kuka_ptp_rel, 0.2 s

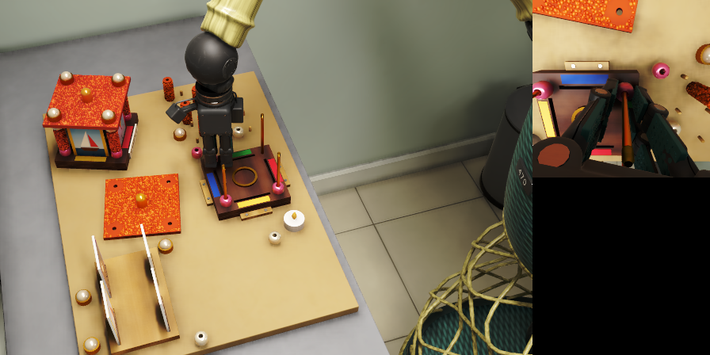R joints 137 27 21 114 -54 -43 50, 678 -226 73, 0 0 -100, -10 -99 0, 20. Torso joints 595. Camera 691 693 1077, -7 -64 -76, -99 11 0

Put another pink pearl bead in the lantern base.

PTP_REL {A1 -0.40, A2 -0.14, A3 -0.03, A4 -0.09, A5 -0.18, A6 0.31, A7 0.16}
GRIP(11.7)
